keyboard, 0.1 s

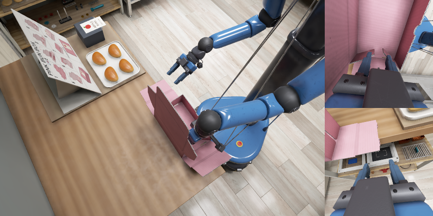R 78 972 669, -67 60 -43, -54 1 84, 56. L 157 892 315, -4 99 11, 85 -2 52, 41. Base. Camera 1866, 2 89 45, 100 -2 0

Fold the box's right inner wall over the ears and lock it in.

R> a11 f2 s7 k1 j1 L> z2
